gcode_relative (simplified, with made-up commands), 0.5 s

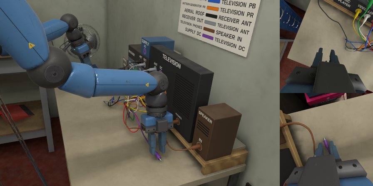R 546 -193 814, -1 -23 -97, -100 3 0, 24. L 428 338 933, 33 8 -94, 25 -97 0, 27. Base. Camera 236 -730 1308, 36 83 -43, 92 -38 5

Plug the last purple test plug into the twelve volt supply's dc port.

T1 G91 G1 X0.1 Y0.1 Z-11.6
